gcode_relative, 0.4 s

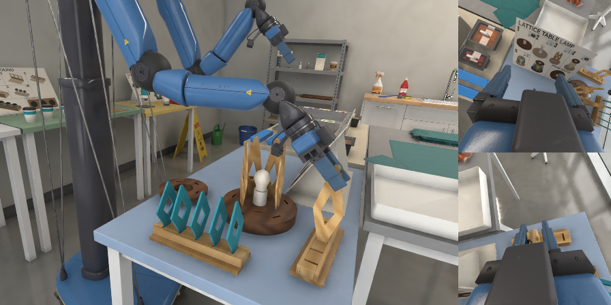R 716 -313 185, 67 -25 -70, -34 -94 0, 31. L 582 200 435, 65 -2 -76, -3 -100 0, 94. Camera 580 -894 409, -17 94 -31, 98 20 7

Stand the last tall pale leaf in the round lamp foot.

T1 G91 G1 X0.3 Y-0.4 Z-1.8 A0.0 B0.0 C0.0 S0.0
T2 G91 G1 X-0.1 Y0.1 Z0.0
